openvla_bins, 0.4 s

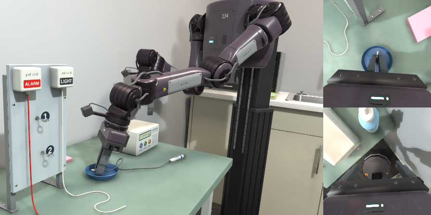R -73 6 1164, -7 98 19, -46 -20 87, 110. L -169 166 774, -35 94 7, -38 -20 90, 9. Camera 1140, 7 -98 -19

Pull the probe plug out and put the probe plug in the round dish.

128 128 128 128 128 128 255 127 128 128 127 128 128 60
